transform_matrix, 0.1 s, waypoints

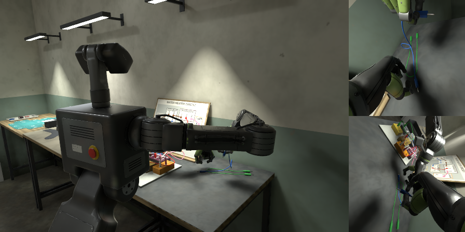R 511 -278 139, 26 0 -97, 2 100 0, 1, tips 18 34 107, 19 56 108, 6 45 62, -10 43 56, -22 42 51. L 547 -152 45, 0 0 -100, -72 70 0, 12, tips 17 -28 106, 17 -66 108, 7 -43 74, -10 -40 66, -21 -39 60. Base. Camera -524 -641 564, 83 52 -21, 52 -85 -4
right matrix: -0.966 0.016 0.258 0.511 0.016 1.000 -0.003 -0.278 -0.258 0.001 -0.966 0.139; gripper: 0.001; thumb: 0.018 0.034 0.107; index: 0.019 0.056 0.108; middle: 0.006 0.045 0.062; ring: -0.010 0.043 0.056; little: -0.022 0.042 0.051
left matrix: -0.695 -0.719 0.000 0.547 -0.719 0.695 -0.003 -0.152 0.002 -0.002 -1.000 0.045; gripper: 0.012; thumb: 0.017 -0.028 0.106; index: 0.017 -0.066 0.108; middle: 0.007 -0.043 0.074; ring: -0.010 -0.040 0.066; little: -0.021 -0.039 0.060
base: 0.000 0.000 0.000

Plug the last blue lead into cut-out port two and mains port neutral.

right matrix: -0.964 -0.010 0.265 0.526 -0.009 1.000 0.003 -0.245 -0.265 0.001 -0.964 0.140; gripper: 0.000; thumb: 0.020 0.045 0.100; index: 0.021 0.047 0.102; ring: -0.010 0.044 0.056; little: -0.021 0.041 0.051
left matrix: -0.674 -0.739 -0.001 0.554 -0.739 0.674 -0.002 -0.118 0.002 0.000 -1.000 0.046; thumb: 0.017 -0.027 0.107; index: 0.017 -0.067 0.108; middle: 0.007 -0.044 0.073; ring: -0.010 -0.040 0.065
base: 0.000 -0.002 -0.055
